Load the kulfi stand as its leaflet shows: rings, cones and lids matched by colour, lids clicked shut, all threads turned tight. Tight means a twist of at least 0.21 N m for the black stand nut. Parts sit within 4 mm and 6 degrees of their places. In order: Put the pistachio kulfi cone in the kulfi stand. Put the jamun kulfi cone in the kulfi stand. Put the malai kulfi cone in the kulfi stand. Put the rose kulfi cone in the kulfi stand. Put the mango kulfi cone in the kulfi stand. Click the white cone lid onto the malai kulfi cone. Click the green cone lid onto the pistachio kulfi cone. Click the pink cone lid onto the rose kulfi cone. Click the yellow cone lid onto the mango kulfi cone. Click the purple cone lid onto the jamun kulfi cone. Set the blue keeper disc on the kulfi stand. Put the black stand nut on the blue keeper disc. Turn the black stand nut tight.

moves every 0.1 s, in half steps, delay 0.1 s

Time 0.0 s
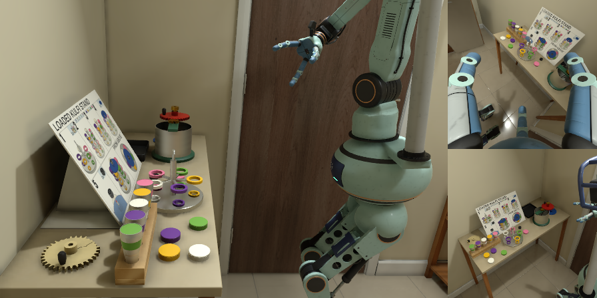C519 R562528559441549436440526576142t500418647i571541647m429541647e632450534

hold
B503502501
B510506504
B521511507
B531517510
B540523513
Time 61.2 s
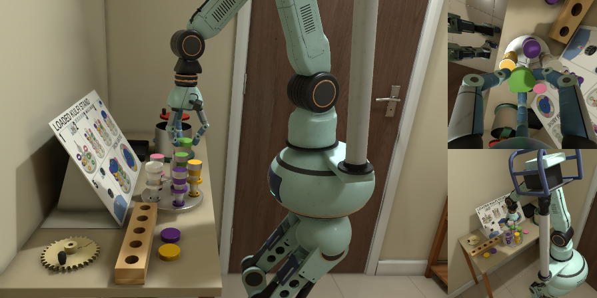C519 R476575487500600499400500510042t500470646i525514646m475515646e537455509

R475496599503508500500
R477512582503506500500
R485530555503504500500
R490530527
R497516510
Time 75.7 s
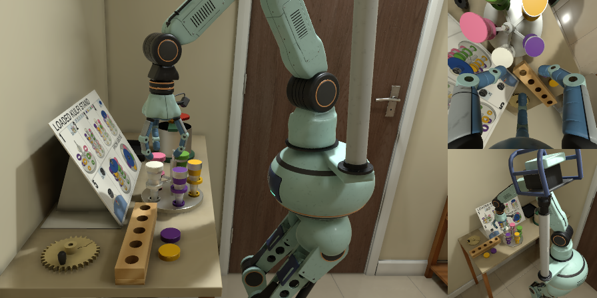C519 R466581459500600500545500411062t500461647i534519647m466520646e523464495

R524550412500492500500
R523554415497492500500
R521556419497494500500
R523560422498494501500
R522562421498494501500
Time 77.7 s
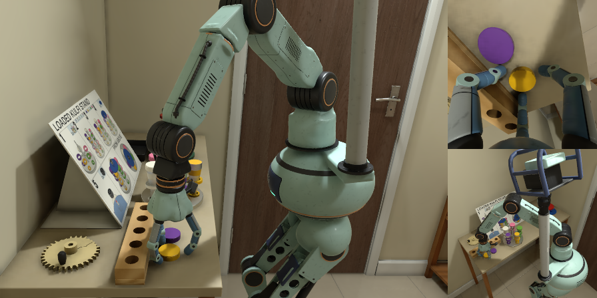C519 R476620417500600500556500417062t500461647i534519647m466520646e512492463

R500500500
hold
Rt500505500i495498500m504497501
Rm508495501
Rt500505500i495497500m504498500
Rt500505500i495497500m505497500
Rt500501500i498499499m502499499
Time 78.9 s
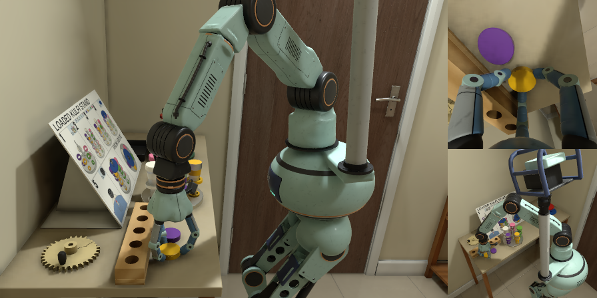C519 R476620417500600500556500417042t500470645i526514646m475513646e512492463

Rt500516494i478489490m522488489
Rt500515495i479489491m521489490
Ri480490492m521489491
R500496500t500514495m520490491
R501476504500502500500i481490492
R501452512500504500500i481491492m519490492
R502432533500508500500t500513496i482491493m518491493
R502422555500512500500t500512496
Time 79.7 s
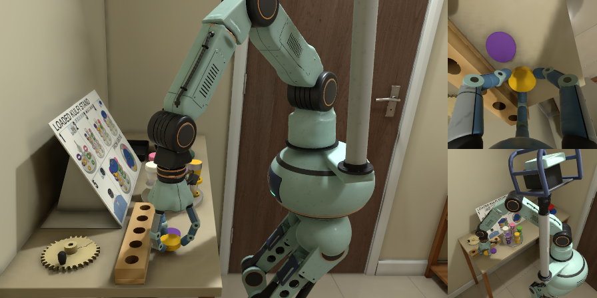C519 R476610421500600500553500415042t500471646i526514646m475514646e515485467

R503422569500516500500
R503426577500520500500i483492493m517491493
R505434583502520499500t500511497i484492494
R505440587502522499500
R505448590502524499500t500510497m516492494
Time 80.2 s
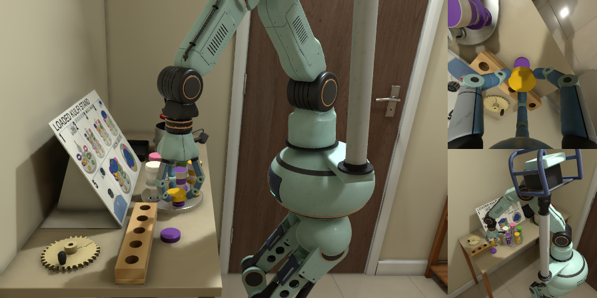C519 R478593440499600500539500408042t500470646i526514646m475514646e521470481

R504454595502524499500i485493495
R505462600502524499500t500509497i486494495m514493495
R505470600502524499500t500508497i487494495m513494495
R505476600502524499500i488495496
R503480598502524499500t500507498m512494496
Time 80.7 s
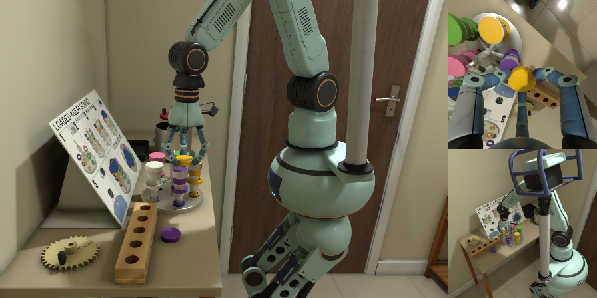C519 R480581469500600499515499401043t500470646i526515646m475514646e532458501

R502486582502520499500
R503492559502516499500t500508497i487494495m513494495
R502496533
hold
hold
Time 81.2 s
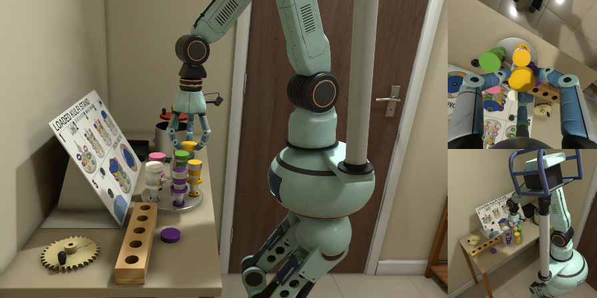C519 R480579483500600500503500400043t500470646i526515646m475514646e537455507

Rt500509497i486493495m515493494
Rt500510497m516493494
Ri485493494
hold
Rt500509497
hold
Ri486494495m515493494
R503502500t500512496i482491493m518491492
R515512511t500521492i472485485m529485484
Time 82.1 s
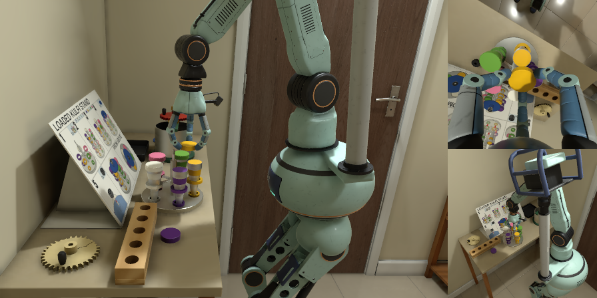C519 R481579483500600500503500400043t500471646i526515646m475514646e537455507

R527524520t500527487i465481478m536481477
R522534517
R510538507i464481477
R504536502m535480477
R503532500t500525488
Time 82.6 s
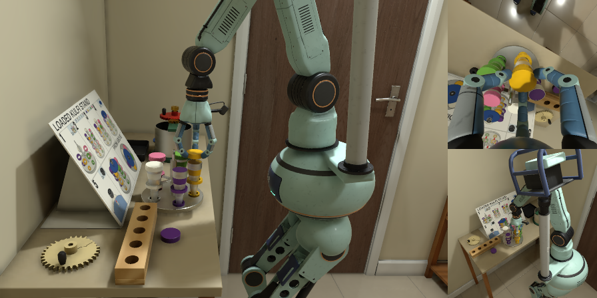C519 R485588486500600500503500400041t500472645i526515646m476515646e534456506

R500528500
R500526500
R500524500
R500520500
R500518500
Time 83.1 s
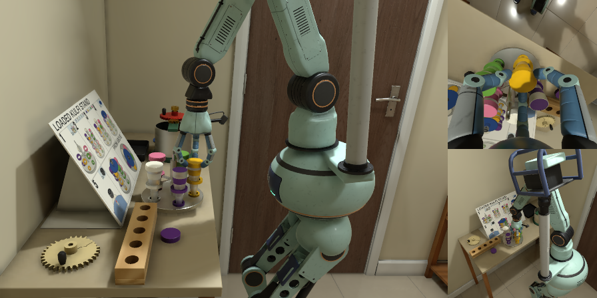C519 R485593486500600500503500400041t500472645i525515645m476515645e529459505

Rt500526488i466480479m534480478
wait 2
R500504500t500514495i481489492m519489492
R500494500t500501500i499500500m500500501
R500494500t500498500i501501500m498501500
R500492500t500496500i503502500m497502500
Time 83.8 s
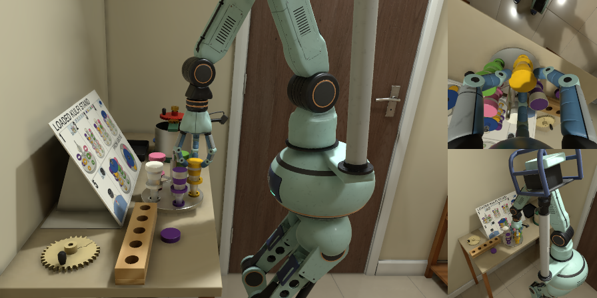C519 R485592486500600500503500400044t500471646i527515646m475515647e530458505

R499474496t500492500i506503500m493504499
R498458487500498500500t500491500i507504500m492504500
R493460459500488500500t500494500i505503500m494503500
R485472427500476500500t500498501
R482488409500472500500
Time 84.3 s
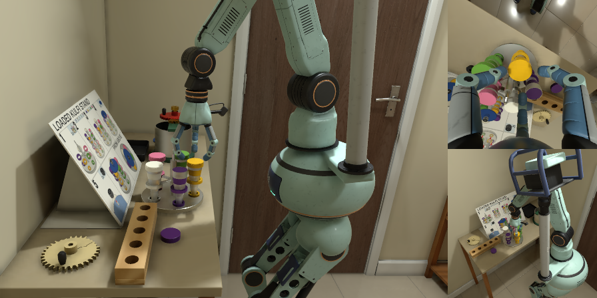C519 R484585480500600500510500400062t500461646i534519646m467520646e534457504

R483500404500470500500
R483506404500470500500
R483508407497470500500
R483518407497472500500
R484530411498474501500
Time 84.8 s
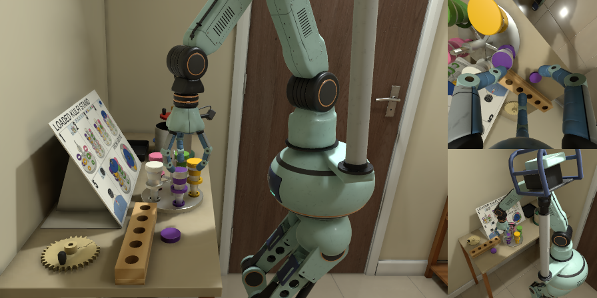C519 R479585454500600501537500407062t500461647i534519646m466520646e526463491

R485548420498476501500
R487564433498478501500
R491576453498484501500
R495582469498490501500
R497572485
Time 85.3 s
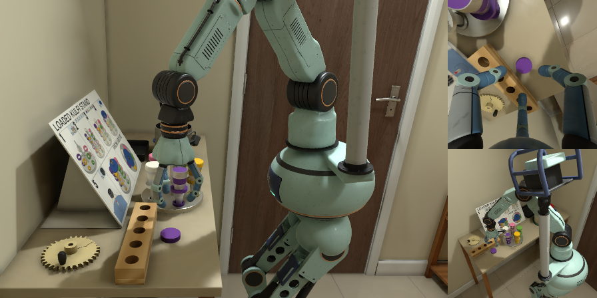C519 R475601436500600501554501416062t500462647i534519646m466520646e516477477

R498554494498498501500
R499530498
hold
hold
hold
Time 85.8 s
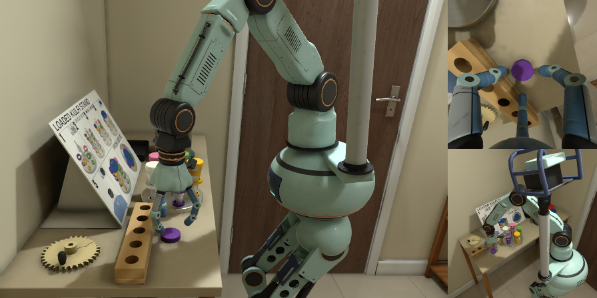C519 R475611434500600500556500417062t500462647i534519646m466520646e513481474

hold
R501524502
R501546502
R501544502
R500528500
R501512502
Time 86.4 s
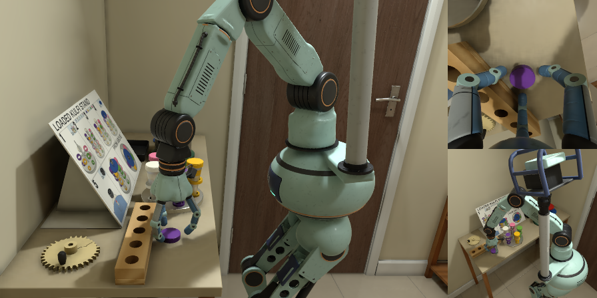C519 R475618434500600500556500417062t500462647i534519646m466520646e510485472

R500504500
hold
hold
Rt500505500i495498501m504497501
Ri491495501m508495501
Rt500505500i495497500m504498500
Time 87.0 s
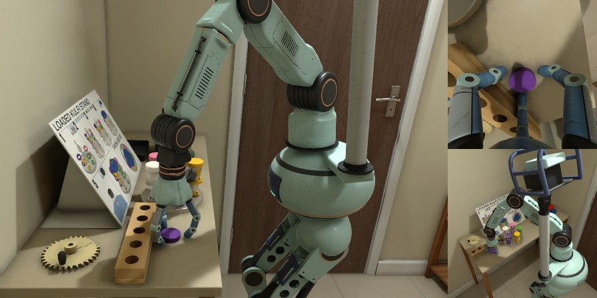C519 R475620434500600500556500417061t500462647i534519646m467519646e510487471

Rt500505500i495497500m505497500
Rt500506499i493496498m508496498
Rt500517494i479488491m522487491
Rt500519492i475486488m525486488
Rt500512495i484491493m516491493
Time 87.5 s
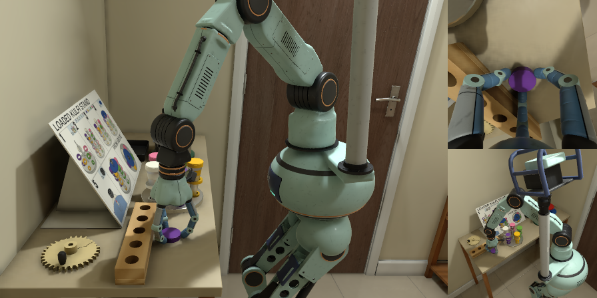C519 R475620434500600500556500417042t500471646i526514646m475514646e510487471

Rt500510497i486492495m513492495
Rt500509497i487493495m513493495
hold
R500496500i488493495m512493495
R500478503t500509497
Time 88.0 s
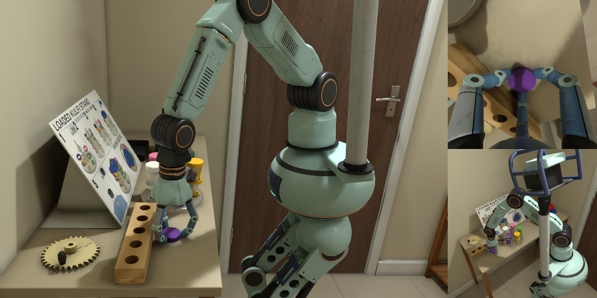C519 R475620434500600500556500417043t500470646i526514646m475514646e510487471

R500458507
R501438522500496500500
R499426540500492500500
R498424553500488500500
R498428560502488499500
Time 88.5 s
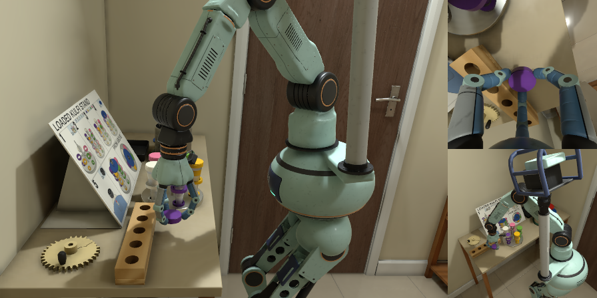C519 R475605441499600500559500419043t500470646i526514646m475514646e516474481

R498432563502488499500
R499432564502486499500
R499432564502486499500
R498436560500488500500
R498448548500490500500
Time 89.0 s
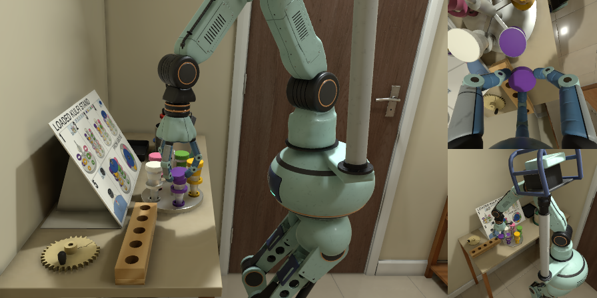C519 R475587456499600500568500426043t500470646i526514646m475514646e524464493

R498462536502494499500
R498482518502496499500
R499496506
R500500500502500499500
hold
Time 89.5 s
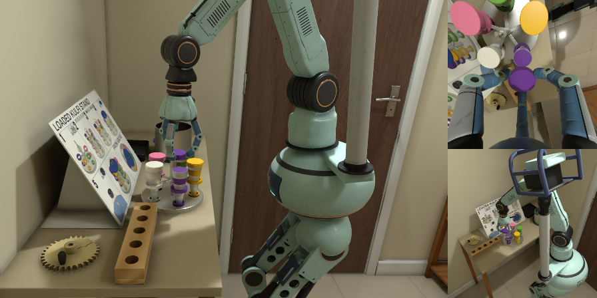C519 R474579464500600500572500430043t500470646i526514646m475514646e530459499

hold
hold
hold
R504512519t500517493i479488490m522488489
R508524536t500527488i468481481m532482480
R508532529t500528487i466480479m534481478
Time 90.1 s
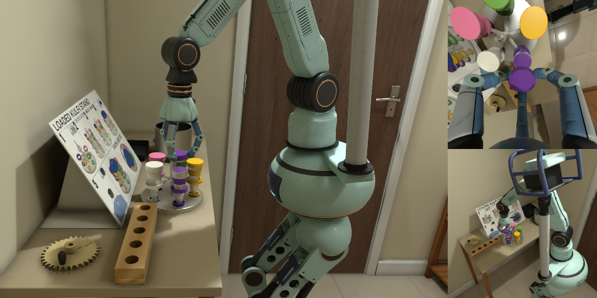C519 R475581467500600500572500430042t500471646i526514646m476514646e530459500

R505538514t500528486i466480478
R501536504
R500532500
R500528500t500527487i465480478m532480479
R500526500
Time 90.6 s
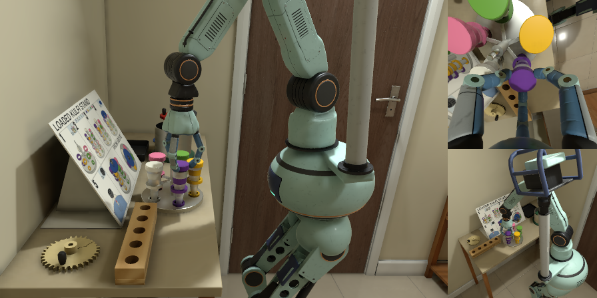C519 R476591470500600500572500430041t500471645i526514646m477514645e525462498

R500524500
R500522500
hold
R501516502500500500500
hold
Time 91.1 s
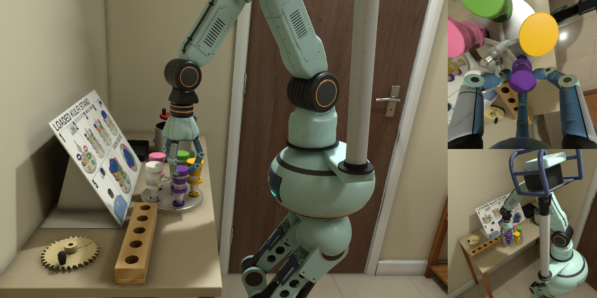C519 R476593470500600500572500430041t500472645i525515645m476514645e523463497

hold
R500504500t500521491i473484486m526485486
R500494500t500507498i490494497m510494497
R500492500t500499500i501500500m499500500
R500490500t500497500i502501500m498501500
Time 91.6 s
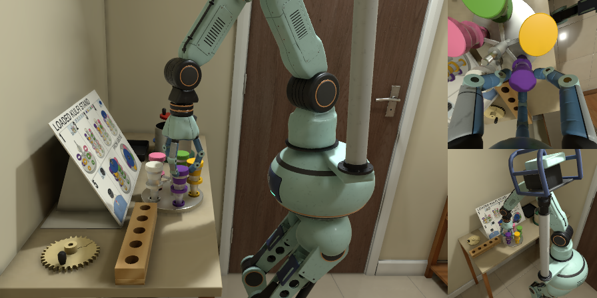C519 R476592470500600500572500430043t500470646i527515646m475515646e524463498

R501470502t500496500i503502500m496502500
R499444506t500493500i505503500m493504500
R494422519500504500500i505503500
R488414538500508500500
R482428564500512500500t500499500
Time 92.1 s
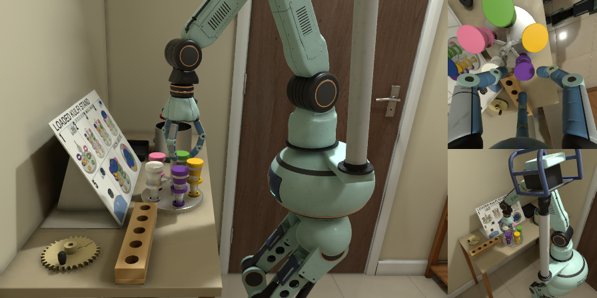C519 R475576474499600500569500428059t500462646i532518646m468519646e533457504

R477450585500514500500t500500501
R471470597502516499500
R470482602502518499500
R471488604502518499500
R471488604502518499500
